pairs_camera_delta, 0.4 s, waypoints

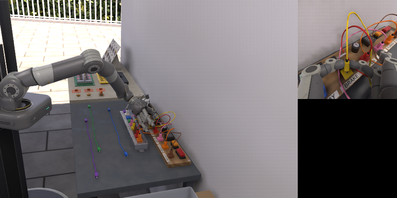R 38 138 1712, 74 67 -4, -36 35 -86, 9, tips 0 -19 158, 30 96 176, 0 14 160, -30 97 175. Base. Camera 863, 6 -92 -39

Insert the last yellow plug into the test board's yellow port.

position x=-5 y=+2 z=+3 rotation rx=+0.7 ry=-2.1 rz=+1.1 grip=-9 thumb thumb_x=+0 thumb_y=+3 thumb_z=-1 index index_x=+0 index_y=+7 index_z=-3 middle middle_x=+0 middle_y=-5 middle_z=-2 ring ring_x=+0 ring_y=+5 ring_z=-3 | base forward=+0 left=+0 turn_left=+0.0
